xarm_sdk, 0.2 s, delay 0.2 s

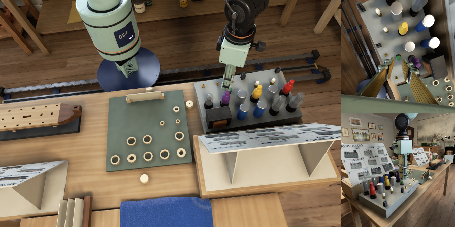R 835 32 130, 0 0 -100, 44 -90 0, 31. Base. Camera 1109 -458 880, -39 27 -88, 68 73 -8
arm.set_servo_cartesian([834.5, 31.8, 129.8, 179.9, -0.1, 25.9])
arm.set_gripper_position(152)
base.move(0.0, 0.0, 0.0)

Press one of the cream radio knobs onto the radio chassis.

arm.set_servo_cartesian([842.4, 12.2, 204.3, 180.0, 0.2, 24.1])
arm.set_gripper_position(215)
base.move(0.0, -0.1, 0.0)
